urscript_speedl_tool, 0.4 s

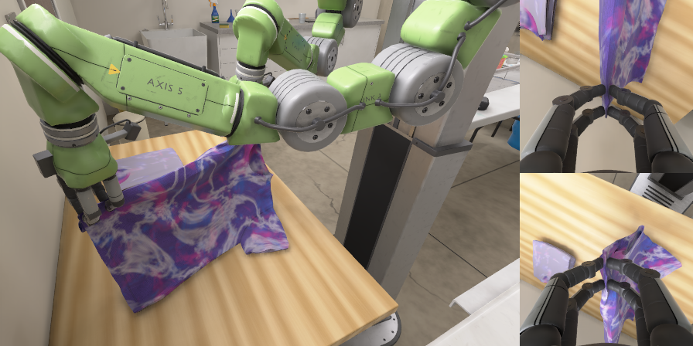R -47 314 620, -18 97 14, 75 23 -62, 0, tips 19 -9 144, 18 7 144, -18 7 144, -18 -9 144. L -266 314 353, -18 97 15, 75 24 -62, 1, tips 18 9 145, 18 -8 144, -18 -8 144, -18 8 144. Base. Camera 518, 1 57 82, 100 -1 0

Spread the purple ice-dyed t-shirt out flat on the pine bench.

speedl(in_tool([-0.064, -0.101, -0.050, 0.27, -0.11, -0.41]), a=5) # right
rq_move(255) # right
set_thumb([0.000, 0.000, 0.000]) # right
set_index([0.000, 0.000, 0.000]) # right
set_middle([0.000, 0.000, 0.000]) # right
set_ring([0.000, 0.000, 0.000]) # right
speedl(in_tool([-0.050, 0.038, -0.086, 0.26, -0.12, -0.40]), a=5) # left
rq_move(255) # left
set_thumb([0.000, 0.000, 0.000]) # left
set_index([0.000, 0.000, 0.000]) # left
set_middle([0.000, 0.000, 0.000]) # left
set_ring([0.000, 0.000, 0.000]) # left
set_base([0.000, 0.000, 0.000])
